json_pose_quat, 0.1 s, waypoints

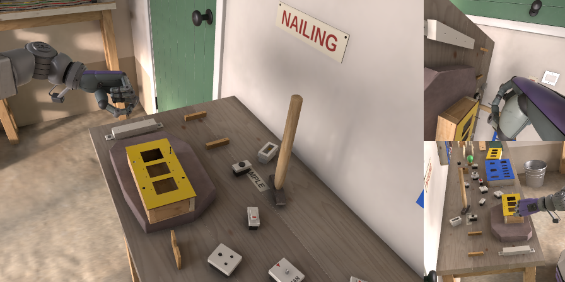R 649 272 147, 28 -82 -49, 94 33 -1, 0, tips 18 42 103, 21 51 102, 7 32 70, -8 28 65, -17 31 57. Base. Camera 502 -407 601, 37 69 -62, 89 -45 3
{"arm": {"position": [0.649, 0.272, 0.147], "rotation": [0.410, 0.499, 0.705, -0.294], "gripper": 0.000, "thumb": [0.018, 0.042, 0.103], "index": [0.021, 0.051, 0.102], "middle": [0.007, 0.032, 0.070], "ring": [-0.008, 0.028, 0.065], "little": [-0.017, 0.031, 0.057]}, "base": [0.000, 0.000, 0.000]}

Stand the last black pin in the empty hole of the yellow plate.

{"arm": {"position": [0.649, 0.272, 0.129], "rotation": [0.515, 0.427, 0.652, -0.357], "thumb": [0.018, 0.048, 0.099], "index": [0.021, 0.045, 0.097], "ring": [-0.008, 0.028, 0.063], "little": [-0.016, 0.031, 0.057]}, "base": [0.000, -0.001, 0.000]}
